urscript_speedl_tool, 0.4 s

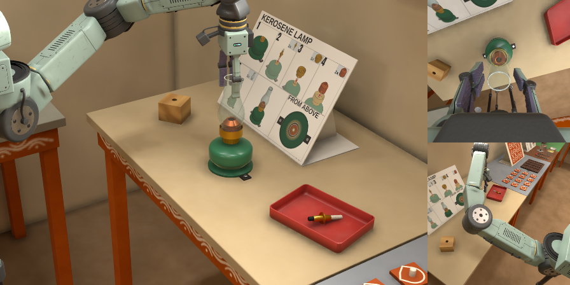R 48 731 1559, 0 100 0, 24 0 -97, 60. Camera 959, 0 50 87, 100 -1 0

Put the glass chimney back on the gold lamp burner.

speedl(in_tool([-0.027, -0.001, -0.005, 0.00, 0.00, 0.00]), a=5)
rq_move(42)
